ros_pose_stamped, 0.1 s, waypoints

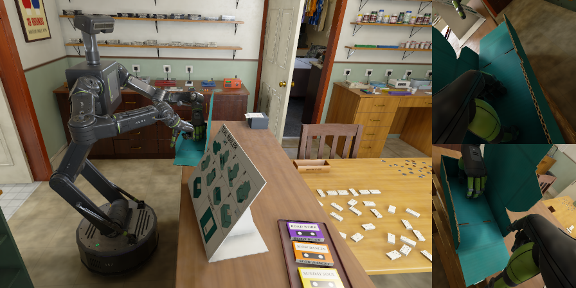R 461 -285 996, -2 15 -99, 80 60 7, 72, tips 15 -13 123, 15 106 124, 6 43 74, -10 40 67, -21 38 62. L 522 -13 897, 0 0 -100, -1 100 0, 61, tips 15 -10 125, 21 -86 125, 4 -87 125, -13 -88 122, -27 -89 109. Base. Camera 503 -1401 1538, 9 89 -44, 100 -8 3
right_pose: {position: {x: 0.4610, y: -0.2853, z: 0.9962}, orientation: {x: -0.443, y: -0.893, z: -0.060, w: 0.044}}
right_gripper: {position: 0.0722}
right_thumb: {thumb_x: 0.0149, thumb_y: -0.0127, thumb_z: 0.1228}
right_index: {index_x: 0.0155, index_y: 0.1057, index_z: 0.1237}
right_middle: {middle_x: 0.0060, middle_y: 0.0434, middle_z: 0.0743}
right_ring: {ring_x: -0.0100, ring_y: 0.0401, ring_z: 0.0669}
right_little: {little_x: -0.0212, little_y: 0.0384, little_z: 0.0624}
left_pose: {position: {x: 0.5217, y: -0.0132, z: 0.8972}, orientation: {x: -0.007, y: 1.000, z: 0.001, w: 0.002}}
left_gripper: {position: 0.0614}
left_thumb: {thumb_x: 0.0148, thumb_y: -0.0104, thumb_z: 0.1245}
left_index: {index_x: 0.0212, index_y: -0.0863, index_z: 0.1254}
left_middle: {middle_x: 0.0037, middle_y: -0.0873, middle_z: 0.1248}
left_ring: {ring_x: -0.0129, ring_y: -0.0883, ring_z: 0.1216}
left_little: {little_x: -0.0274, little_y: -0.0895, little_z: 0.1091}
base: {forward: 0.0000, left: 0.0000, turn_left: 0.000}

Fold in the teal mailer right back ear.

right_pose: {position: {x: 0.5203, y: -0.2980, z: 0.9692}, orientation: {x: -0.449, y: -0.890, z: -0.061, w: 0.048}}
right_gripper: {position: 0.0725}
right_thumb: {thumb_x: 0.0149, thumb_y: -0.0126, thumb_z: 0.1229}
right_index: {index_x: 0.0154, index_y: 0.1058, index_z: 0.1239}
right_middle: {middle_x: 0.0060, middle_y: 0.0434, middle_z: 0.0742}
right_ring: {ring_x: -0.0099, ring_y: 0.0398, ring_z: 0.0669}
right_little: {little_x: -0.0212, little_y: 0.0384, little_z: 0.0599}
left_pose: {position: {x: 0.5209, y: -0.0099, z: 0.8847}, orientation: {x: -0.008, y: 1.000, z: 0.005, w: -0.001}}
left_gripper: {position: 0.0651}
left_thumb: {thumb_x: 0.0149, thumb_y: -0.0073, thumb_z: 0.1246}
left_index: {index_x: 0.0204, index_y: -0.0861, index_z: 0.1256}
left_middle: {middle_x: 0.0037, middle_y: -0.0872, middle_z: 0.1250}
left_ring: {ring_x: -0.0128, ring_y: -0.0884, ring_z: 0.1216}
left_little: {little_x: -0.0274, little_y: -0.0901, little_z: 0.1092}
base: {forward: 0.0000, left: -0.0001, turn_left: 0.000}
